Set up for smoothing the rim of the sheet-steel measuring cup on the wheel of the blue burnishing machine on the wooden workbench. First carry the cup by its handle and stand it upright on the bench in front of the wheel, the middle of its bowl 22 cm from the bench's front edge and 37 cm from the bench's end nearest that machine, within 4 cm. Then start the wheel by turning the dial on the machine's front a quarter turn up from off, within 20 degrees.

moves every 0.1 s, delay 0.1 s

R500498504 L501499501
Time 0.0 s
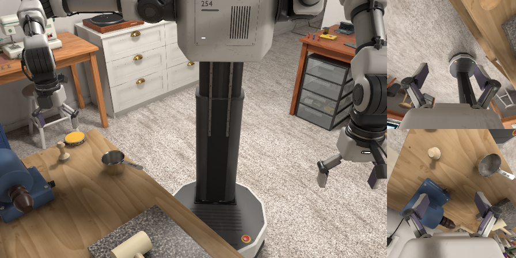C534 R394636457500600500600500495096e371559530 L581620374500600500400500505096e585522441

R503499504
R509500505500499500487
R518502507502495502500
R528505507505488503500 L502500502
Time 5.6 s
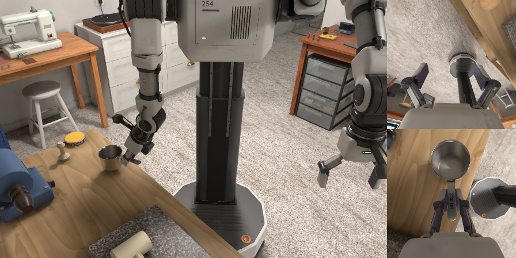C534 R445665453456587523546500589017e472539442 L581620374500600500400500505096e585522441

R492492484500491500500
R486489473500481501500
R483488465499473501500
R483493464499468500500
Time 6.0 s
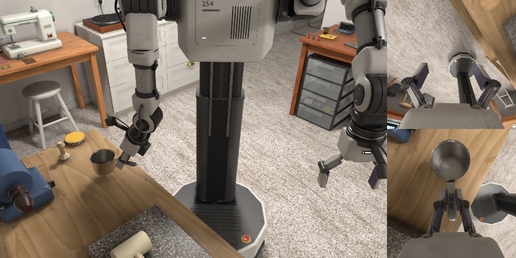C534 R440662442452587512524500597017e469536442 L581620374500600500400500505096e585522441

R485500467499468500500
R488509475499470501500
R492516482499475501500
R495521489500481501500
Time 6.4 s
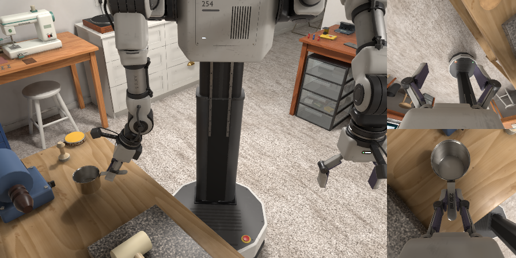C534 R435665431451587492483500599017e463539442 L581620374500600500400500505096e585522441

R497522494500487500500
R499518498499493500500
R500512500
hold
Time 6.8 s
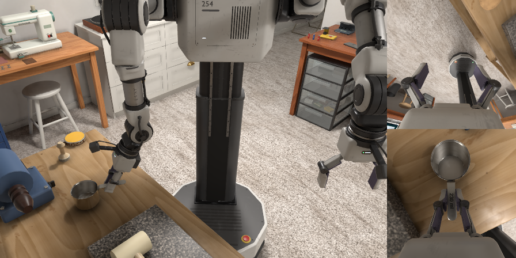C534 R434673429452586486471500596017e461547440 L581620374500600500400500505096e585522441

hold
R500500502
hold
hold
R500500501500500500519
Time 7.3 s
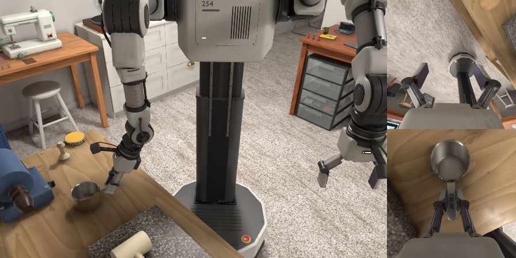C534 R434673429452586485471500596017e461547440 L581620374500600500400500505096e585522441

hold
hold
hold
R501494502
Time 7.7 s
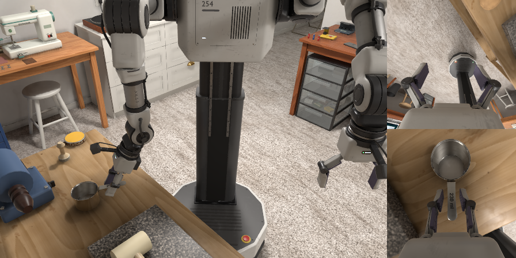C534 R434673429452586485471500596036e461547440 L581620374500600500400500505096e585522441

R502485503
R500474505497497506500
R496464509493492515500
R487464514489488523497
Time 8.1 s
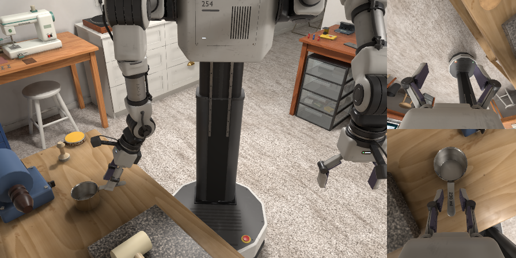C534 R434664430445581479466501594036e465541441 L581620374500600500400500505096e585522441

R478472519487486526500
R467488523487487525493
R456504524488488523500
R449517523490490519497
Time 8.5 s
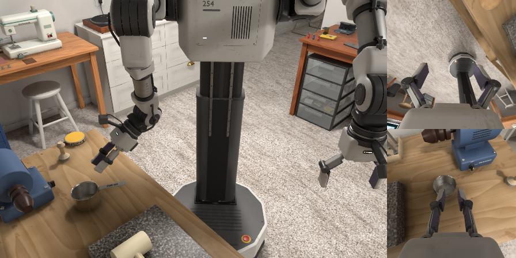C534 R424657437429557458451503587028e464547440 L582620375500600500400500505096e585522441

R447526522491492516500
R450529519493494513500
R457528515495495510500
R468523510497497506500
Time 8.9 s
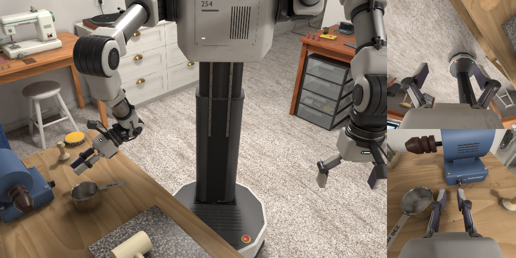C534 R404667445425538446442501581025e439573444 L581620374500600500400500505096e585522441

R479516506
R489509503
R496504501
hold
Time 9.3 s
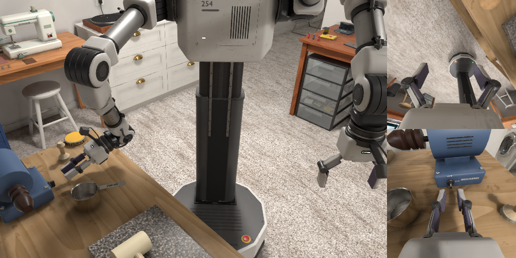C534 R396674446425534444440500580025e429583449 L581620374500600500400500505096e585522441

R501499501
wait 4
R501499500
hold
hold
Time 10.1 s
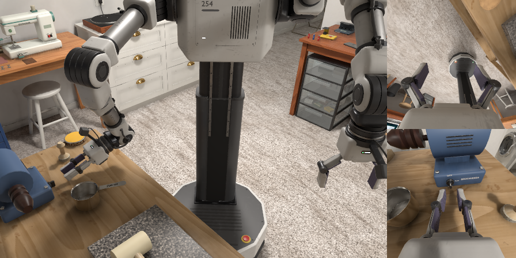C534 R396674446425534444440500580025e430583449 L581620374500600500400500505096e585522441

hold
R499500499
R497501497500500500497
R493502493500499500500
R490504491
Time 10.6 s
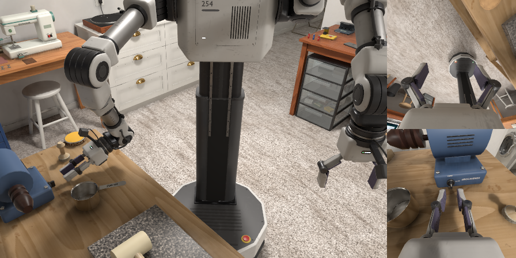C534 R395674445425534444440500580022e429583449 L581620374500600500400500505096e585522441

R488505491
R489504492
R491503493
R493502495
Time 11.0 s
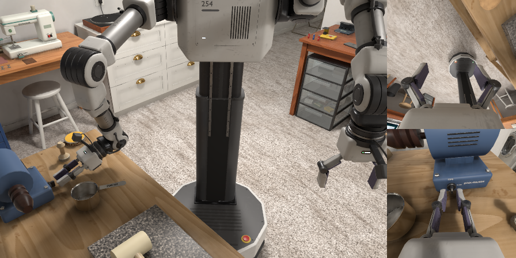C534 R390677441425534443440500580022e426583451 L581620374500600500400500505096e585522441

R496501497500500500497
R498500499
hold
R500499500
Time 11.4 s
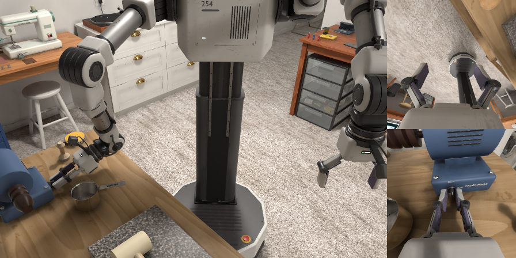C534 R388677439425534443440500580019e425583451 L581620374500600500400500505096e585522441

R500499500500500500481
hold
hold
R502499500
